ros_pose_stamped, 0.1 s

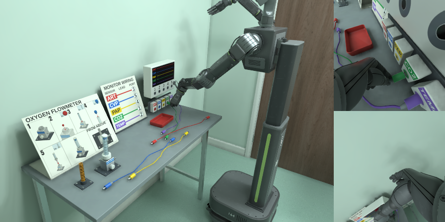R 515 -225 713, 29 90 -34, 82 -41 -39, 81, tips 13 -10 103, 18 89 104, 3 90 105, -11 90 102, -24 88 86. L 605 125 36, 48 -35 -81, 5 -91 42, 0, tips 2 -42 102, 14 -43 105, 5 -40 54, -9 -36 47, -18 -35 43. Base. Camera -407 1519 736, 55 -73 -40, -79 -61 1
right_pose: {position: {x: 0.5155, y: -0.2251, z: 0.7127}, orientation: {x: -0.748, y: -0.328, z: -0.383, w: 0.431}}
right_gripper: {position: 0.0806}
right_thumb: {thumb_x: 0.0125, thumb_y: -0.0104, thumb_z: 0.1033}
right_index: {index_x: 0.0178, index_y: 0.0890, index_z: 0.1043}
right_middle: {middle_x: 0.0033, middle_y: 0.0896, middle_z: 0.1053}
right_ring: {ring_x: -0.0106, ring_y: 0.0899, ring_z: 0.1022}
right_little: {little_x: -0.0237, little_y: 0.0878, little_z: 0.0858}
left_pose: {position: {x: 0.6048, y: 0.1253, z: 0.0365}, orientation: {x: 0.947, y: 0.077, z: 0.236, w: 0.202}}
left_gripper: {position: 0.0000}
left_thumb: {thumb_x: 0.0019, thumb_y: -0.0425, thumb_z: 0.1021}
left_index: {index_x: 0.0139, index_y: -0.0432, index_z: 0.1054}
left_middle: {middle_x: 0.0047, middle_y: -0.0404, middle_z: 0.0535}
left_ring: {ring_x: -0.0088, ring_y: -0.0360, ring_z: 0.0468}
left_little: {little_x: -0.0184, little_y: -0.0354, little_z: 0.0429}
base: {forward: 0.0000, left: 0.0000, turn_left: 0.000}

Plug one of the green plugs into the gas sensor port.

right_pose: {position: {x: 0.5201, y: -0.2253, z: 0.7110}, orientation: {x: -0.749, y: -0.327, z: -0.382, w: 0.431}}
left_pose: {position: {x: 0.6158, y: 0.1243, z: 0.0400}, orientation: {x: 0.946, y: 0.073, z: 0.240, w: 0.203}}
left_thumb: {thumb_x: 0.0152, thumb_y: -0.0640, thumb_z: 0.0926}
left_index: {index_x: 0.0184, index_y: -0.0203, index_z: 0.0932}
left_middle: {middle_x: 0.0055, middle_y: -0.0379, middle_z: 0.0537}
left_ring: {ring_x: -0.0085, ring_y: -0.0358, ring_z: 0.0468}
left_little: {little_x: -0.0181, little_y: -0.0354, little_z: 0.0430}
base: {forward: 0.0001, left: 0.0000, turn_left: 0.000}
